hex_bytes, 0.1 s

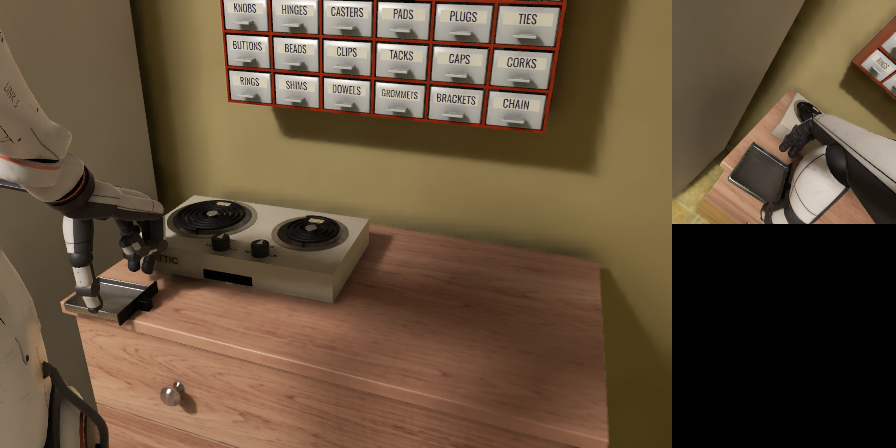R -332 458 762, 0 100 1, 30 -1 96, 92, tips 21 10 177, 34 123 178, 9 123 178, -14 58 94, -30 56 84. Base. Camera 505, 0 43 90, 100 0 0

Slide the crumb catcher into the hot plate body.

7FD800851800800800534800800800800800800800800800800800800800800800800800800
